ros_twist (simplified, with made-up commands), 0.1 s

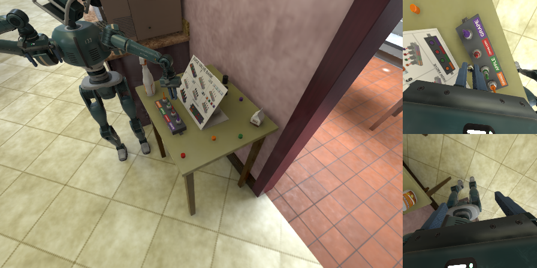R 279 -139 360, -1 0 -100, 0 -100 0, 110. L 546 455 173, 21 4 -98, -51 -85 -15, 13. Base. Camera 1412 316 907, -59 21 -78, 33 94 1

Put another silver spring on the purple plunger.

right_twist: {linear: {x: 0.000, y: 0.000, z: 0.000}, angular: {x: 0.00, y: 0.00, z: 0.00}}
right_gripper: {position: 0.110}
left_twist: {linear: {x: 0.102, y: -0.010, z: 0.008}, angular: {x: -0.21, y: -0.08, z: 0.69}}
left_gripper: {position: 0.010}
cmd_vel: {linear: {x: 0.000, y: 0.000}, angular: {z: 0.00}}
